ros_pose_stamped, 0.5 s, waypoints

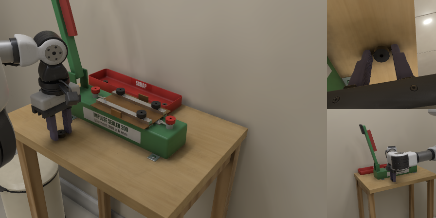R 595 190 15, 0 0 -100, -99 16 0, 32. Base. Camera 76 -327 487, 79 36 -49, 43 -90 5
pose: {position: {x: 0.5953, y: 0.1897, z: 0.0155}, orientation: {x: -0.647, y: 0.763, z: -0.001, w: 0.001}}
gripper: {position: 0.0324}
base: {forward: 0.0000, left: 0.0000, turn_left: 0.000}

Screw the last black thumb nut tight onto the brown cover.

pose: {position: {x: 0.5954, y: 0.1898, z: 0.0216}, orientation: {x: -0.650, y: 0.760, z: -0.001, w: 0.001}}
gripper: {position: 0.0001}
base: {forward: 0.0000, left: -0.0001, turn_left: 0.000}
